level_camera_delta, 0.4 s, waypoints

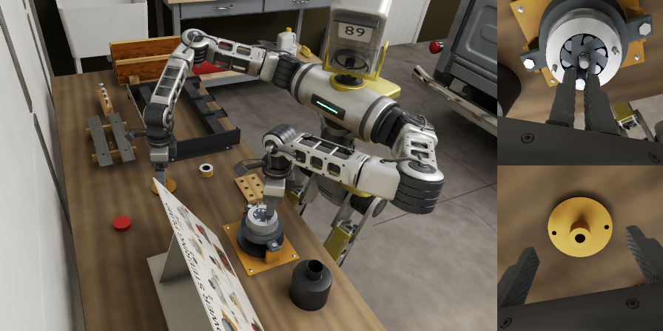R -213 772 898, 0 100 0, -11 0 99, 89. L 97 693 694, 0 100 -1, 10 1 100, 10. Base. Camera 828, 4 63 78, 100 -6 0

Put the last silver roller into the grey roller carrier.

R500500500 L500510500500500500497 B500500500
